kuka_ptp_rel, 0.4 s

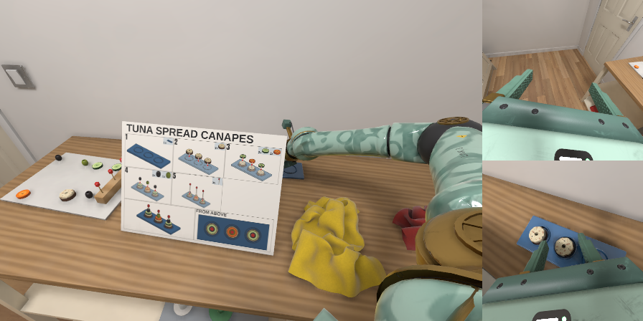R joints 69 76 -89 88 58 -33 -124, 552 -534 52, 69 -12 -72, -17 -99 1, 58. L joints 141 9 92 140 -24 -111 74, 281 573 324, 82 39 -43, 37 -92 -12, 110. Torso joints 367. Base. Head -38 38. Camera 124 -54 537, 62 -49 -61, -62 -78 0

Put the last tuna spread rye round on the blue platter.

R: PTP_REL {A1 7.75, A2 2.99, A3 4.01, A4 4.78, A5 14.32, A6 -12.15, A7 -7.51}
L: PTP_REL {A1 -0.03, A2 -0.05, A3 0.04, A4 0.00, A5 0.02, A6 0.05, A7 0.01}
